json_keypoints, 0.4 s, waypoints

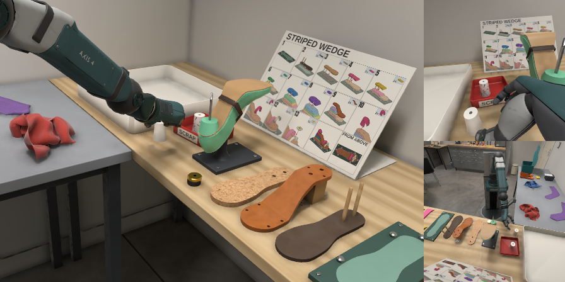R 773 67 870, 46 54 -71, 76 -65 0, 36, tips 16 11 124, 15 82 126, 7 44 74. Camera -38 -565 1326, 77 46 -44, 54 -84 8
{"arm": {"points": [718.3, 2.9, 954.9, 752.1, 85.6, 869.9, 794.7, 48.8, 869.8], "thumb": [15.6, 11.4, 124.4], "index": [14.9, 81.9, 125.5], "middle": [6.6, 43.6, 74.1]}}

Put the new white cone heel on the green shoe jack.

{"arm": {"points": [727.7, 8.4, 955.7, 760.9, 91.2, 870.7, 803.8, 55.0, 870.7], "thumb": [15.5, 11.5, 124.4], "index": [14.9, 81.8, 125.6], "middle": [6.6, 43.6, 74.2]}}
